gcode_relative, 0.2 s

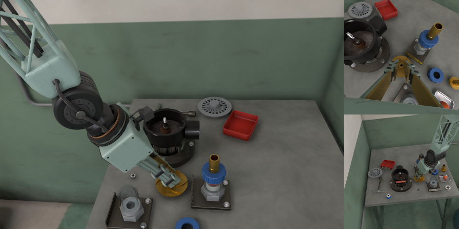R 852 440 849, 42 23 -88, 47 -88 0, 21. Camera 941 -37 1426, -11 78 -61, 99 9 -6

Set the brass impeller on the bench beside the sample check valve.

G91 G1 X0.2 Y-0.6 Z-8.7 A0.0 B-0.4 C-0.1 S35.0
